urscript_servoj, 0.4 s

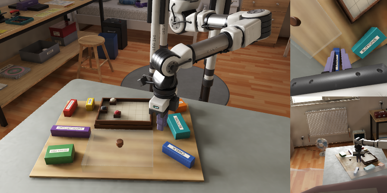R joints -52 102 96 104 80 81 53, 742 5 103, 1 0 -100, -97 22 -1, 15. Torso joints 600. Base. Camera 1329 92 613, -80 -20 -56, -24 97 1
servoj([-0.9101, 1.7833, 1.6744, 1.8104, 1.3955, 1.4139, 0.9188])
rq_move(220)
set_torso([0.600])
set_base([0.000, 0.000, 0.0000])

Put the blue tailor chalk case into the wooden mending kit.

servoj([-0.9202, 1.7508, 1.6975, 1.7364, 1.4198, 1.4086, 1.0945])
rq_move(155)
